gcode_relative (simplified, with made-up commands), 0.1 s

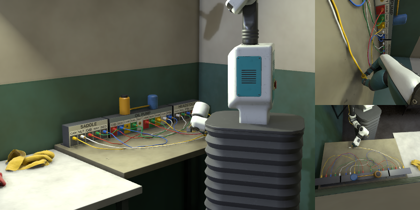R 248 -389 852, -42 -54 -73, 79 -61 0, 1, tips 15 33 125, 16 56 127, 6 44 65, -9 41 58, -21 41 52. Base. Camera -166 1759 1442, 29 -94 -20, -96 -30 -1

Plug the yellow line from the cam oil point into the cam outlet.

G91 G1 X6.6 Y2.1 Z6.9 A-0.1 B0.1 C3.4 S0.0
